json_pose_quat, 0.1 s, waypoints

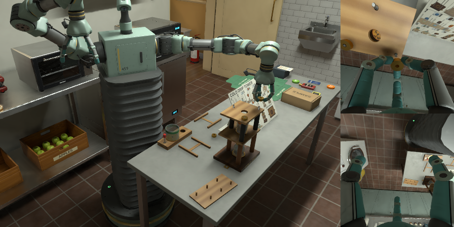R 364 -267 607, 0 0 -100, 0 100 0, 142, tips 0 -82 147, 71 41 147, -71 41 147. L 549 514 345, -2 -1 -100, -93 36 2, 22, tips 0 18 145, 16 -9 146, -18 -11 145. Base. Camera 1543 -372 1001, -80 33 -51, 38 92 -1
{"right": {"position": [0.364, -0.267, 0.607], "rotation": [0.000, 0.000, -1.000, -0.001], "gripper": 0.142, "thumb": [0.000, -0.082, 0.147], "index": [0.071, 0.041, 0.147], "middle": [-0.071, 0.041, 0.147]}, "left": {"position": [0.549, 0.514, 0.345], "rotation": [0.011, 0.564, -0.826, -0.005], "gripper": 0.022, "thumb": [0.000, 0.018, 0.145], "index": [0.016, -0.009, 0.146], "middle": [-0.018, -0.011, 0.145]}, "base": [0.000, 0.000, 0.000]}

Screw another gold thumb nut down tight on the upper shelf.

{"right": {"position": [0.364, -0.266, 0.607]}, "left": {"position": [0.552, 0.513, 0.332], "rotation": [0.012, 0.602, -0.799, -0.003], "gripper": 0.008, "thumb": [0.001, -0.008, 0.129], "index": [-0.017, 0.010, 0.119], "middle": [0.013, 0.009, 0.122]}}
